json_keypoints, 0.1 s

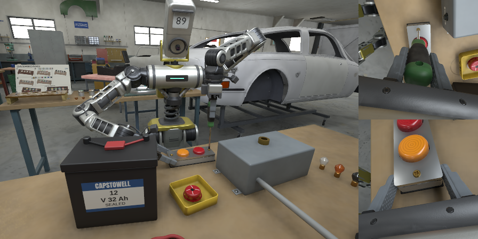R 416 -92 27, -4 84 -54, 100 5 0, 71. L 408 75 203, -1 2 -100, 97 -25 -1, 33. Base. Camera 1065 -221 426, -91 23 -34, 23 97 2
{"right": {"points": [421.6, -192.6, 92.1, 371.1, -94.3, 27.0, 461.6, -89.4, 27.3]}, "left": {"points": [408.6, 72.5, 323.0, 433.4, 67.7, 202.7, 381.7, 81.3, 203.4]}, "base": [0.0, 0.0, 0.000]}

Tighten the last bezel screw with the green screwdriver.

{"right": {"points": [422.0, -192.4, 92.2, 376.5, -94.2, 26.9, 455.7, -89.3, 27.3]}, "left": {"points": [406.6, 72.7, 320.1, 414.3, 67.6, 200.0, 398.9, 82.3, 200.2]}}
